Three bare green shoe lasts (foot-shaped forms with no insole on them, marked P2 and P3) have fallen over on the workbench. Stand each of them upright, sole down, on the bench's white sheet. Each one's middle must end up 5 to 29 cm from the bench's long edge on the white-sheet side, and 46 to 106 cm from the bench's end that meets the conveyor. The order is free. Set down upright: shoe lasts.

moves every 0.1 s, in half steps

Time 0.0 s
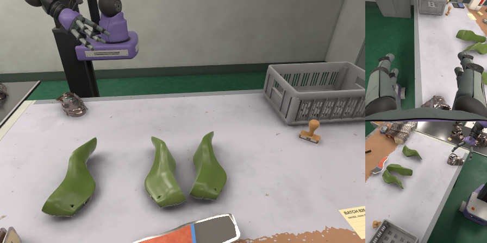C534 R418565482580560494502487401126t518426647i518574647m482574647r482426647e382473547

hold
R500504500
R500516500e500516500
R500532500e500534502
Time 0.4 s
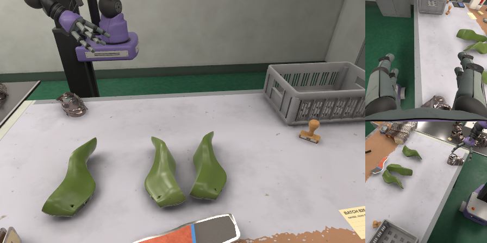C534 R418568482580560494502487401126t518426647i518574647m482574647r482426647e382474547

R500544500e500544500
R500550500e498546496
R500550500e498544496
R500542500e500542500
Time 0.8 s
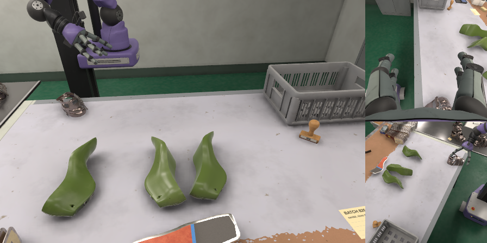C534 R418578482580560494502487401126t518426647i518574647m482574647r482426647e382484546

R500542500e500542500
R500542500e500542500
R500540500e500540500
R500536500e502538502
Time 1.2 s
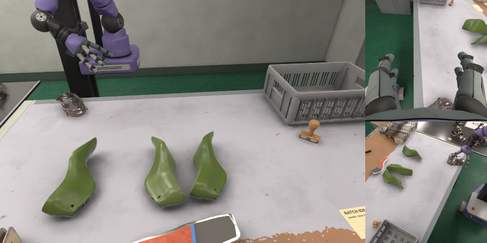C534 R418588482580560494502487401126t518426647i518574647m482574647r482426647e382494546

R500530500e504536506
R500518500e504526508
hold
hold
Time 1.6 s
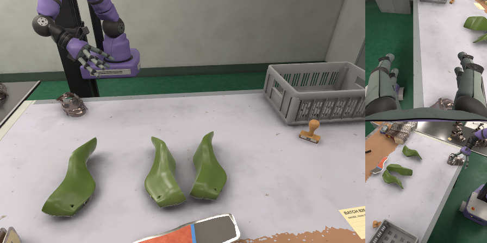C534 R418591482580560494502487401126t518426647i518574647m482574647r482426647e383499547

R500500500
hold
hold
R521504487498510500500t500506500i500494500m500494500r500506500
R556512467498524498500t500512500i500489500m500489500r500511500
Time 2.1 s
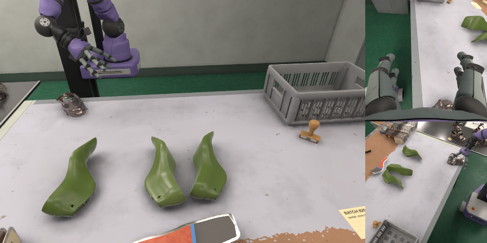C534 R421591479579560489497486401124t518430647i518570647m482570647r482430647e383499547

R578516456496532498500t500511500i500489500m500489500r500511500
R583518452496536498500t500509499i500489499m500489499r500511499
R583516452494538498500t500506500i500489500m500489500r500511500
R583516450494538498500t500505500i500489500m500489500r500511500
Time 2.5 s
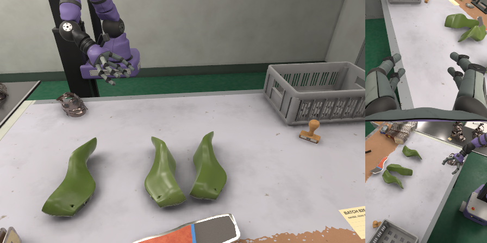C534 R439595468575558467471484406098t518442647i518556647m482556647r482444647e389498546

R583516450496536498500t500506500i500488500m500488500r500512500
R583518450496536498500t500507500i500489500m500489500r500511500
R583518452494538498500t500508500i500489500m500489500r500511500
R581516454494536498500t500508500i500490500m500490500r500510500
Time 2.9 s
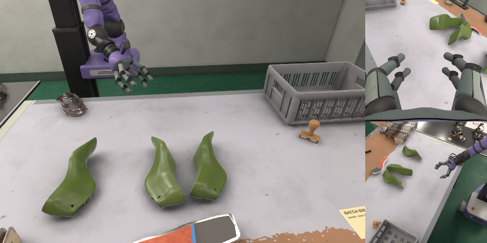C534 R455598458566555449449482416079t518449647i518544647m482544647r482456647e397500541

R581516454496536498500t500508500i500495500m500495500r500505500
R583518452496538498500t500509500i500496500m500496500r500504500
R574514458496532500500t500509500
R554510469496524500500t500504499i500488498m500488498r500512498
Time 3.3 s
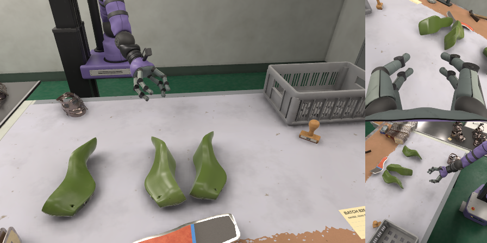C534 R473602446550553432428481433060t518461647i518538647m482538647r482462647e416504536

R537508474496520500500t500501500i500499500m500499500r500501500e588514509
R535510476498518500500t500501500e609518522
R539508478498516498500e626526537
R541506476496518498500t500502500e638540547
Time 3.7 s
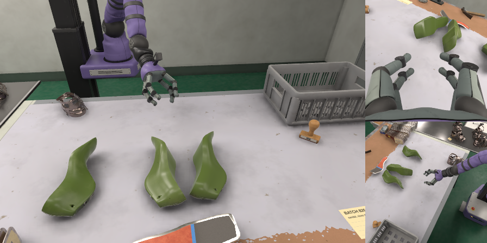C534 R479605442543552426421482441058t518462647i518536647m482536647r482464647e438508540

R546504472496520500500e639556553
R548506470496522500500e629566553
R554508467496524500500e625584553
R568510460494530498500e622608550
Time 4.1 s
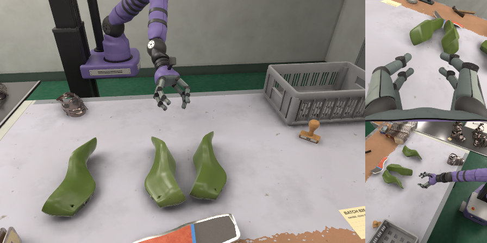C534 R489606435531551419413481455058t518463647i518537647m482537647r482463647e465522550

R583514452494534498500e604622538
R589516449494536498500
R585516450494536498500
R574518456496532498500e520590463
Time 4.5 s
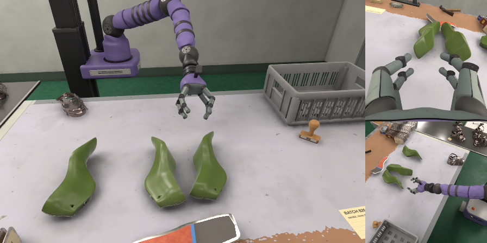C534 R509610423507547412403482482058t518463647i518537647m482537647r482463647e481546553

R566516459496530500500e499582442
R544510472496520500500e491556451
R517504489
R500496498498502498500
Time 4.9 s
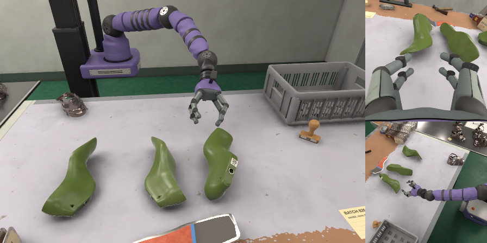C534 R516611418497546411402482494058t518463647i518537647m482537647r482463647e480558544

hold
hold
R504500498497490514500t500501500i500499500m500499500r500501500
R510502499497482526500t500505500i500495500m500495500r500505500
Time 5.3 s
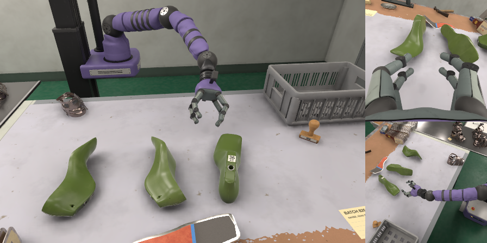C534 R517612418498544410404475490057t518463647i518537647m482537647r482463647e481558544

R512502501495478528500e498494498
R512500501495478528500t500505500i500495500m500495500r500505500e496492496
R512500501494480530500t500501500i500499500m500499500r500501500e496496496
R512502501494480530500t500508499i500488498m500488498r500512498e496496496
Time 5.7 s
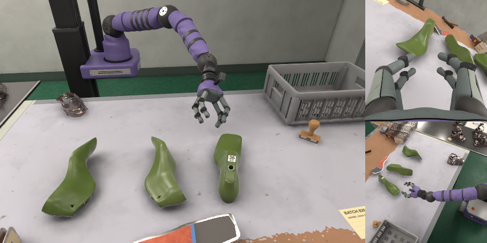C534 R520612418502541409412457478047t518468647i518532647m482532647r482468647e480557543

R510500499497478528500t500502500i500497500m500497500r500503500e500498500
R510500499497478528500t500507499i500490498m500490498r500510498e502500502
R512502501495478528500t500499501i500503501m500503501r500497501
R512502501495480528500
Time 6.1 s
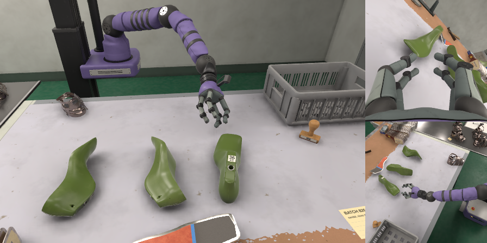C534 R523612418509539408431436466036t518473646i518525646m482525646r482475646e480557544

R512500499494480530500
R512500499494478530500i500502500m500502500r500498500
R510502501497480528500
R512502501497480528500
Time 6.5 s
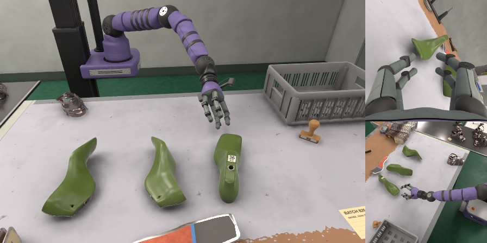C534 R526613418515539409453422459041t518472647i518529647m482529647r482471647e480557543

R512498499495478528500
R512500499495478528500
R510500499494480530500
R510500499494480530500
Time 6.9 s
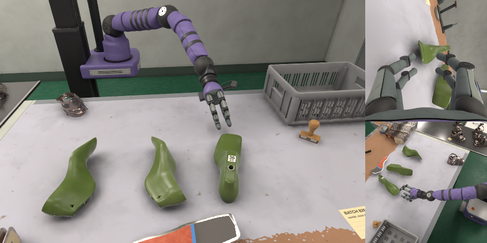C534 R528613418520539410479412457041t518472647i518529647m482529647r482471647e479557542

R512500499497480528500
R512500501497480526500
R506498498497488516500
hold
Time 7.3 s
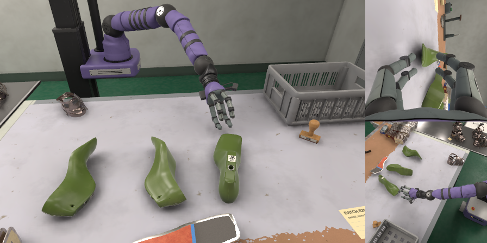C534 R531613418524541412497410458041t518472647i518529647m482529647r482471647e477555540

hold
hold
R501508480500498500500
R502516460
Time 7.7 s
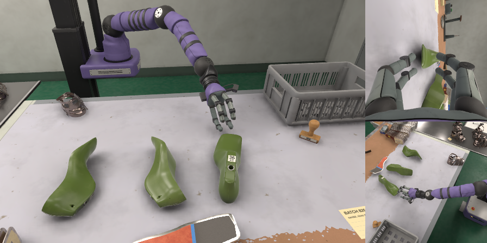C534 R531614415525541412498410457041t518472647i518529647m482529647r482471647e476557538

R499518452
R500510458
R502508466
R502508470
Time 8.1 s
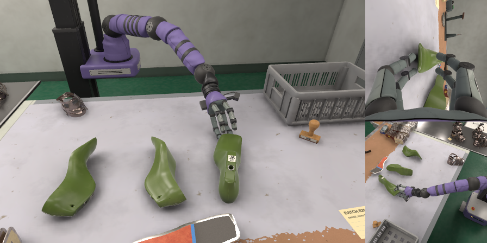C534 R531617406525541412498410457041t518472647i518529647m482529647r482471647e468565526

R503506474
R499504476
R497500486
hold
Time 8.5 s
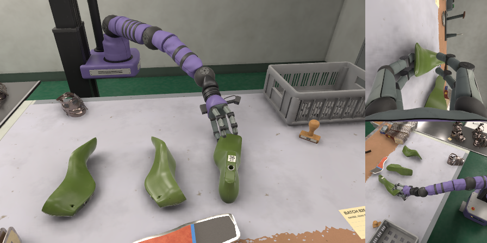C534 R531618402525541412498410457041t518471647i518529647m482529647r482470647e464574521

hold
Rr500502500
Rt500504500i500497500m500497500r500501500
Rt500506500i500495500m500495500
Rt500501499
Ri500495500m500495500
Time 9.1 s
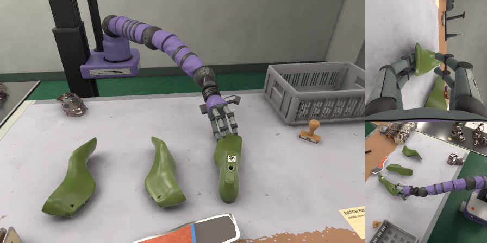C534 R531618402525541412498410457036t518473647i518525647m482525647r482469647e464574521

Rt500500499i500495500m500495500
Ri500495500m500495500
Rt500501500i500495500m500495500
Ri500495500m500495500
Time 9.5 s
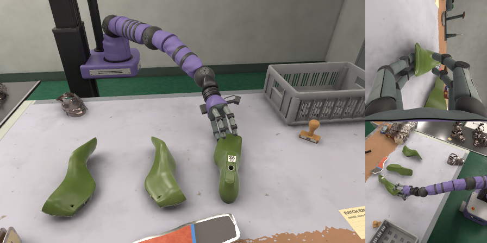C534 R531618402525541412498410457031t518472647i518520647m482520647r482469647e464574521

Ri500495500m500495500
Ri500495500m500495500
Ri500495500m500495500
Ri500495500m500495500
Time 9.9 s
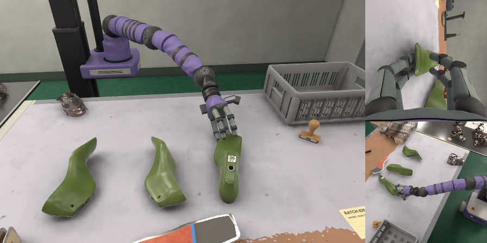C534 R531618402525541412498410457026t518472647i518514647m482514647r482469647e464574521

Ri500495500m500495500
Ri500495500m500495500
Ri500495500m500495500
Ri500495500m500495500
